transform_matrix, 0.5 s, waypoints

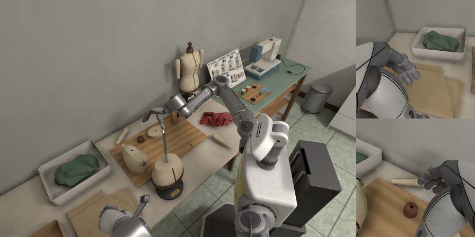R 631 -261 212, 20 36 -91, 91 -41 3, 104, tips 8 -21 127, 25 122 129, 7 122 130, -12 123 126. L 522 300 363, 0 -42 -91, -100 -1 0, 61, tips 12 -13 134, 25 -89 135, 7 -89 136, -11 -44 71. Base. Camera 260 516 1063, 19 -70 -69, -97 -24 -3
right matrix: 0.363 0.911 0.196 0.631 0.838 -0.411 0.360 -0.261 0.408 0.033 -0.912 0.212; gripper: 0.104; thumb: 0.008 -0.021 0.127; index: 0.025 0.122 0.129; middle: 0.007 0.122 0.130; ring: -0.012 0.123 0.126
left matrix: 0.011 -1.000 0.004 0.522 -0.906 -0.011 -0.422 0.300 0.422 0.001 -0.907 0.363; gripper: 0.061; thumb: 0.012 -0.013 0.134; index: 0.025 -0.089 0.135; middle: 0.007 -0.089 0.136; ring: -0.011 -0.044 0.071
base: 0.000 0.000 0.000

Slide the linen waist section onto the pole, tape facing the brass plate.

right matrix: 0.525 0.822 0.221 0.653 0.775 -0.569 0.274 -0.341 0.351 0.028 -0.936 0.137; thumb: 0.008 -0.014 0.131; index: 0.025 0.110 0.135; middle: 0.007 0.111 0.136; ring: -0.012 0.112 0.131
left matrix: 0.011 -1.000 0.004 0.522 -0.907 -0.011 -0.422 0.300 0.422 0.001 -0.907 0.363; thumb: 0.013 -0.012 0.133; middle: 0.006 -0.090 0.135
